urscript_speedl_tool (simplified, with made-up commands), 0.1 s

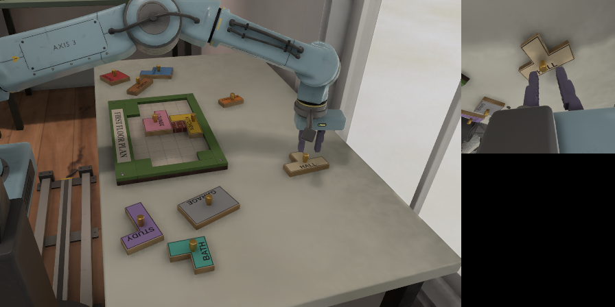R 187 479 739, 1 100 0, 100 -1 4, 26. Base. Camera 537, 2 57 82, 100 -4 0

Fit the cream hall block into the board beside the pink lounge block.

speedl(in_tool([0.002, -0.002, 0.029, 0.00, 0.00, 0.00]), a=5)
rq_move(162)
set_base([0.000, 0.000, 0.00])
